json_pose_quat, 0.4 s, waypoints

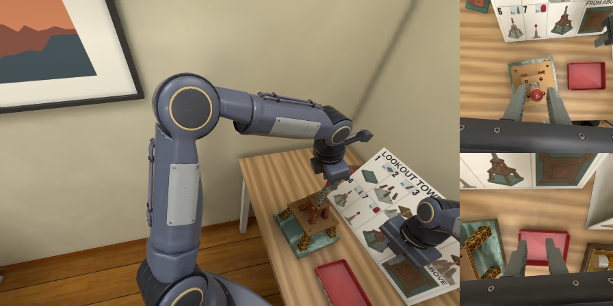R 469 -195 182, 0 0 -100, -55 -84 0, 26. L 509 22 314, 23 -25 -94, -74 -67 0, 30. Base. Camera 40 47 801, 58 41 -71, 58 -82 0
{"right": {"position": [0.469, -0.195, 0.182], "rotation": [0.001, 0.958, -0.286, -0.001], "gripper": 0.026}, "left": {"position": [0.509, 0.022, 0.314], "rotation": [0.071, 0.900, -0.400, 0.159], "gripper": 0.030}, "base": [0.000, 0.000, 0.000]}

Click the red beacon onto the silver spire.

{"right": {"position": [0.469, -0.194, 0.182], "rotation": [0.001, 0.958, -0.286, 0.000]}, "left": {"position": [0.509, 0.022, 0.328], "rotation": [0.070, 0.903, -0.393, 0.158]}, "base": [0.000, 0.000, 0.001]}
